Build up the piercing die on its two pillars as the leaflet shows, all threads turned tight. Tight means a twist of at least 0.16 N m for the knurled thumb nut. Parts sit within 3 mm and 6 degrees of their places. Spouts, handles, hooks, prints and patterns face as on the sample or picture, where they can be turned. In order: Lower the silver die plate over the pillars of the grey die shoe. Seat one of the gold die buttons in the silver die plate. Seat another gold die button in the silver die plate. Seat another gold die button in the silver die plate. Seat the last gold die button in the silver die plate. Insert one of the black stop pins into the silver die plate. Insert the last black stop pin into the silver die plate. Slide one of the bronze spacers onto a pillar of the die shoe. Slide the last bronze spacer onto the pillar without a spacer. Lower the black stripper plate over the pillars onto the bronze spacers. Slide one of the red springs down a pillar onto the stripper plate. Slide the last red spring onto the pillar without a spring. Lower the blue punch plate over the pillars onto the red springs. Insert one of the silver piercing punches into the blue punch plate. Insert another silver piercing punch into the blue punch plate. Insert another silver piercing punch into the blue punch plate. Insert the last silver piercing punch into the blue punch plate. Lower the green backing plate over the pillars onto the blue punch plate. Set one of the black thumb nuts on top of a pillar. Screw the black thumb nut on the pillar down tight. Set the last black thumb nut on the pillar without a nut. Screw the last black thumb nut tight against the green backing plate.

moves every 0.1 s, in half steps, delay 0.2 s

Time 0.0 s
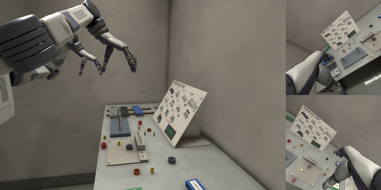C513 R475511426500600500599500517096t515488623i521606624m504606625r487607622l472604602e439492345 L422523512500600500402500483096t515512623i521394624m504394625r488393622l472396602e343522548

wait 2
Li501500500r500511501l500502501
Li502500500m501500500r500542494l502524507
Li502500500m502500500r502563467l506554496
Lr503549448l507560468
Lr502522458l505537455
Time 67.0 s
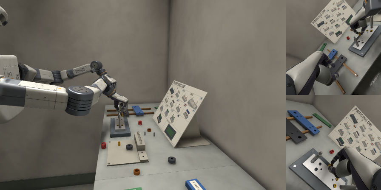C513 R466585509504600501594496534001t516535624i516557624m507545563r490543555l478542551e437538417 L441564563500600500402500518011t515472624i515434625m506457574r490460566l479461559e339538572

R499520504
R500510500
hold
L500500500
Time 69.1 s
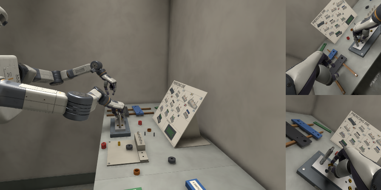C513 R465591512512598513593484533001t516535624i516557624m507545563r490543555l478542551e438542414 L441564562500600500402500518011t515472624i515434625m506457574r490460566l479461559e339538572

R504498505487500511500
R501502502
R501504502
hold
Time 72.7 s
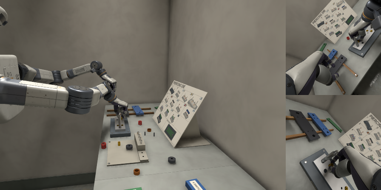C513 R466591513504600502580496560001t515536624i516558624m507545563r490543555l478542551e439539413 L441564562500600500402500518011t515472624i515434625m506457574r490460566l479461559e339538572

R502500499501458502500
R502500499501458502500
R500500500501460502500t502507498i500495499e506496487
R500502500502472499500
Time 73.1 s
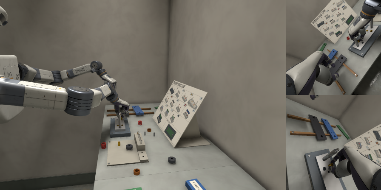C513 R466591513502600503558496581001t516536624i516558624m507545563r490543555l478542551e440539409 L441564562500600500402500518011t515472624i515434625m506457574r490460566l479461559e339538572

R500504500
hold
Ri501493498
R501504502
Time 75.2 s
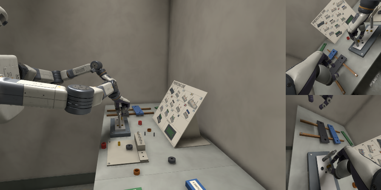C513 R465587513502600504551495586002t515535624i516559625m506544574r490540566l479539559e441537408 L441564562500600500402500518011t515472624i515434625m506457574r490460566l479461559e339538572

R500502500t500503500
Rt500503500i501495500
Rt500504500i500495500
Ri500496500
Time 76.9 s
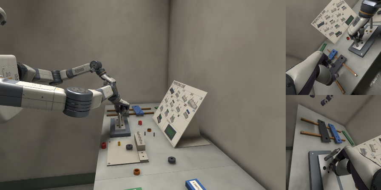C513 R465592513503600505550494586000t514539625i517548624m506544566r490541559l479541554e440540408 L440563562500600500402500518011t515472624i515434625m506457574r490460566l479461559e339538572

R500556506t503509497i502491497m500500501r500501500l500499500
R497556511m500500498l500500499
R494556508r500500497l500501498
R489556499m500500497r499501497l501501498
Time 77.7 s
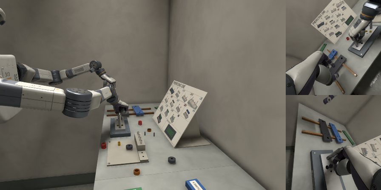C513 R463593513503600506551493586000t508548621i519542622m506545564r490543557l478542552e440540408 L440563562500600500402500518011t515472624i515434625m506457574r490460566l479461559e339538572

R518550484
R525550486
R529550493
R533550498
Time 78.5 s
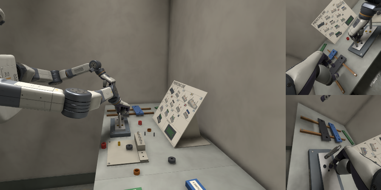C513 R466593513503600506550494586000t509547621i520538621m506545563r490543556l478542551e440541408 L440563561500600500402500518011t515472624i515434625m506457574r490460566l479461559e339538572

R496550514r500500501l501499501
R492548509m500499502
R496526499t510505500i499504503e502502493
R501502491t511504500r500500501l500500501
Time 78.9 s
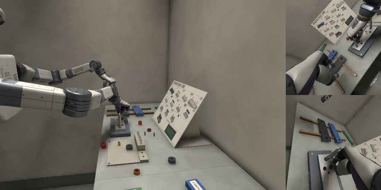C513 R465593514504600505551494586000t505545622i520537620m506545564r490543557l479541552e440540410 L440563561500600500402500518011t515472624i515434625m506457574r490460566l479461559e339538572

R504482492t511498502i499508504m500500502r500499502l500500502
R503468495t508487503i497519505m500500502r500499504l501499504
R499462498t507481502i496526504m500499507r500497505l501497504
R499468498i497522503m500500506r500499506l501498503
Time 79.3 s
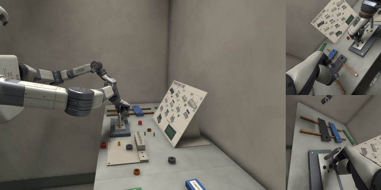C513 R466591513502600504551496586000t508546622i519542623m506544566r490542560l479541554e441538408 L441564563500600500402500518011t515472624i515434625m506457574r490460566l479461559e339538572

Rt506487502i497517501m500500506l500499502
Ri499506500m500500502r500500502l500500502
Rm500500502r500500501
hold
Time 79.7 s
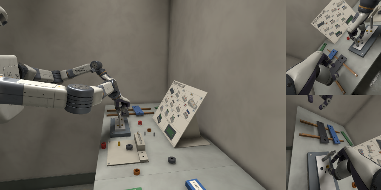C513 R466586513502600504551495586011t515528624i515565626m506544573r490540565l479538558e441536408 L441564562500600500402500518011t515472624i515434625m506457574r490460566l479461559e339538572

Rl500501501
R499488492500502500500
R501466479501506502500
R504438461503514501500
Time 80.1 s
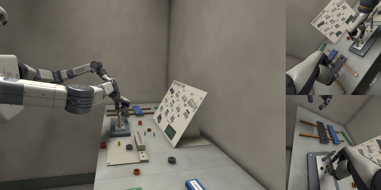C513 R465586513502600504551496586012t515528624i515565626m506544574r491540566l479539559e442536407 L441564562500600500402500518011t515472624i515434625m506457574r490460566l479461559e339538572

R506420441505520503500e521460441
R508416426506524504500e521458428
R510420413506526506500e518462419
R508438403504526507500e512472408
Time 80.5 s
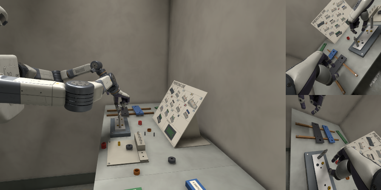C513 R467571501501600507562494578012t515528624i515565626m506544574r491540566l479539560e445530397 L441564562500600500402500518011t515472624i515434625m506457574r490460566l479461559e339538572

R510456394504526505500
R509474386504526505500
R510490381506526504500
R510508381506526506500
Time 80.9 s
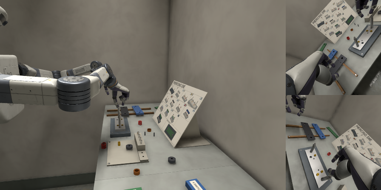C513 R468563481499599511575493566012t515528624i515565626m506544574r491540566l479539560e447526379 L441564562500600500402500518011t515472624i515434625m506457574r490460566l479461559e339538572

R511524385506526506500e479514395
R510544394504528507500e474518401
R509564405504528505500
R507580418504526505500
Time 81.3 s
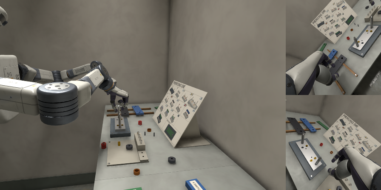C513 R470568460498599515585494552012t515528624i515565626m506544574r491540566l479539560e443529359 L441564562500600500402500518011t515472624i515434625m506457574r490460566l479461559e339538572

R506592427504524505500
R505594437504522505500
R505582450503520503500
R503564465503514503500
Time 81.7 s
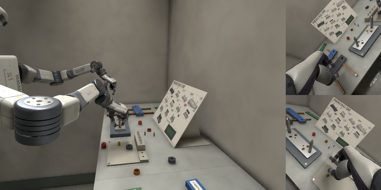C513 R471584447498598518593495537012t515528624i515565626m506544574r491540566l479539560e437537347 L441564562500600500402500518011t515472624i515434625m506457574r490460566l479461559e339538572

R501546483503508501500e489512487
R499530492e494506496
R500514500
hold
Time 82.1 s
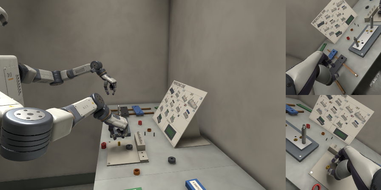C513 R471592443498598520594496533012t515528624i515565626m506544574r491540566l479539560e434540343 L441564562500600500402500518011t515472624i515434625m506457574r490460566l479461559e339538572

hold
hold
R499508504
R498516507
R498526507
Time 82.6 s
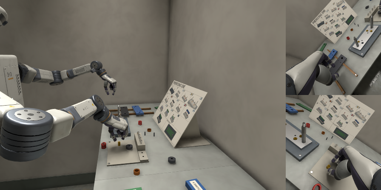C513 R471593444498598520594495533012t515528624i515565626m506544574r491540566l479539560e434541344 L441564562500600500402500518011t515472624i515434625m506457574r490460566l479461559e339538572

R501526502t500505500i500495500
R500520500t501505499i501495499m500500499
R500512500t500504500i500496500m499500500
Rt500503499i500496499
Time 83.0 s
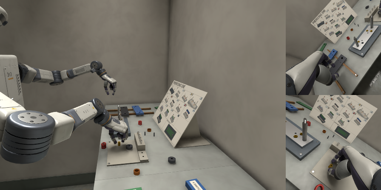C513 R471598444498598520594496533007t515531624i515562625m507544574r491540566l479539560e434543345 L441564562500600500402500518011t515472624i515434625m506457574r490460566l479461559e339538572

Rt500501500i500499500
Rt500503499i500496499m500500499
Rt501507498i501493498m501500497r500500497l500500497
Ri501493498l501500497
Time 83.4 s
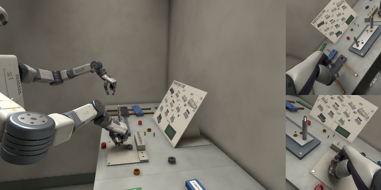C513 R471598444498598520594496533003t515533624i516559625m506544574r491540566l479539560e434544345 L441564562500600500402500518011t515472624i515434625m506457574r490460566l479461559e339538572

Rm500500497r500500497
Ri501494498m500500497r500500497l501501498
Rm500500497l500500498
Rm500500497r499500497l500500498
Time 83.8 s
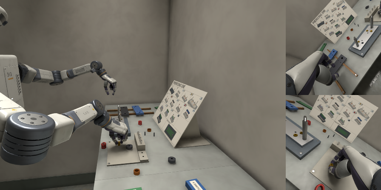C513 R471598444498598520594496533001t516535623i516557625m506544570r491540561l479540556e434544345 L441564562500600500402500518011t515472624i515434625m506457574r490460566l479461559e339538572

Rm500500497r499500497l500500498
hold
R500492500m500500497r500501498l500501498
R501480502
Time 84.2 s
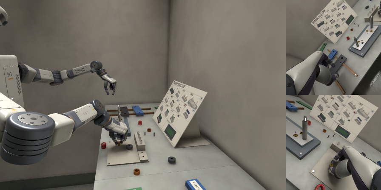C513 R471598444498598520594496533001t516535623i516557625m507544567r490540559l479540554e434544345 L441564562500600500402500518011t515472624i515434625m506457574r490460566l479461559e339538572

R499458511m500500497r500501498l500501498
R495436525
R493414542e526466534
R491400556t500506498m500501499r500502499l500501499e532458548
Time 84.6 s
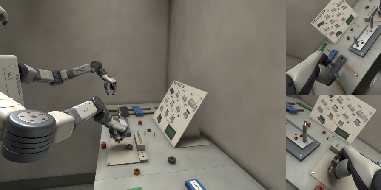C513 R471592446498598520594495533001t516535623i516557625m507544563r490541557l478541551e435541346 L441564562500600500402500518011t515472624i515434625m506457574r490460566l479461559e339538572

R489396564e535456564
R486402574e535462575
R484420587e533466590
R483438602e530470606
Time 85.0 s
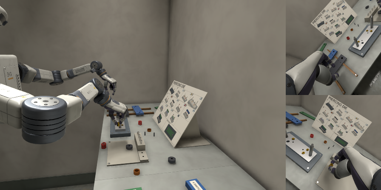C513 R469573458498598520594496533002t516535623i516557625m507545562r490543556l478542551e441534356 L441564562500600500402500518011t515472624i515434625m506457574r490460566l479461559e339538572

R480464614e524480618
R478484621e515490623
R478508621e505502620
R479522618e496506619
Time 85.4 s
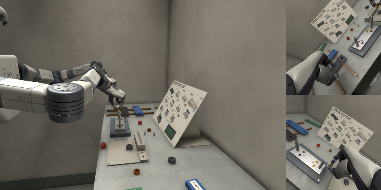C513 R465564478498598519594496533002t516535623i516557625m507545562r490543556l478542551e446530377 L441564562500600500402500518011t515472624i515434625m506457574r490460566l479461559e339538572

R481546609
R481564603
R484582587
R487588576
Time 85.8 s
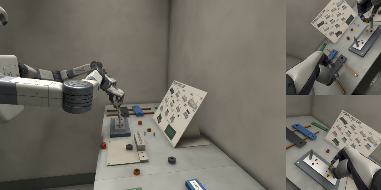C513 R461573501497598519594496533002t516535623i516557625m507545562r490543556l478542551e444533398 L441564562500600500402500518011t515472624i515434625m506457574r490460566l479461559e339538572

R490578554
R493558536e483524533
R497540518
R498528507
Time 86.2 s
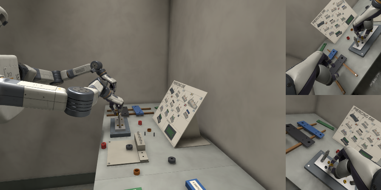C513 R459587511498598519594496533002t516535623i516557625m507545562r490543556l478542551e440540409 L441564562500600500402500518011t515472624i515434625m506457574r490460566l479461559e339538572

R500518500
hold
hold
hold
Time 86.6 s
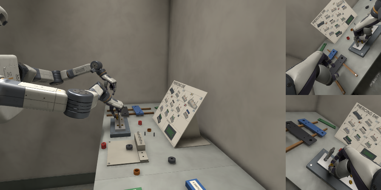C513 R459590512498598520594496533002t516535623i516557625m507545562r490543556l478542551e439542410 L441564562500600500402500518011t515472624i515434625m506457574r490460566l479461559e339538572

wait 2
R502504499
R499508498502500499500
R499508496512500492500
R496504493525500481500
R494504489534500474500
R493504490536500476500
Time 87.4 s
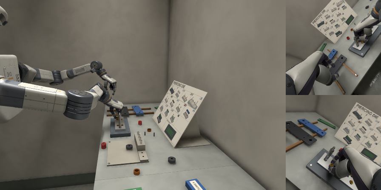C513 R459591512501597524594491532002t516535623i516557625m507545562r490543556l478542551e440544407 L441564563500600500402500518011t515472624i515434625m506457574r490460566l479461559e339538572

R493506490524500484500
R494504494511500494500
R500500500490500507500
R504500507476500516500e507462534
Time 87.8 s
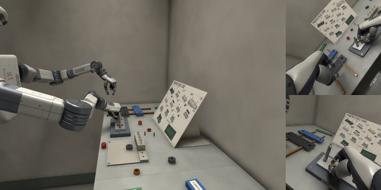C513 R459591510514590542592473529001t516535623i516557625m507545562r490543556l478542551e439550400 L441564562500600500402500518011t515472624i515434625m506457574r490460566l479461559e339538572

R508498512466500524500
R506498513466500524500t499503500i501496499m500500501r500500501l501499501
R505498509475500519500t498501500i500498499m500499503r500500502l501499502
R502500506t499501500m500499504r500499503l501499503
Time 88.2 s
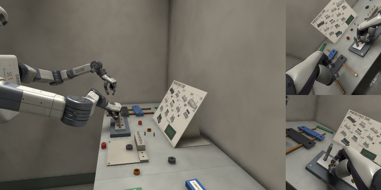C513 R459591511502597525594490532002t515535623i516557625m507545563r490543556l478542551e440543407 L441564562500600500402500518011t515472624i515434625m506457574r490460566l479461559e339538572

R503502501495500504500t500503500
R502504499i500498500m500500502r500499502l500499502
Rt501503499
Rt501504499m500500501
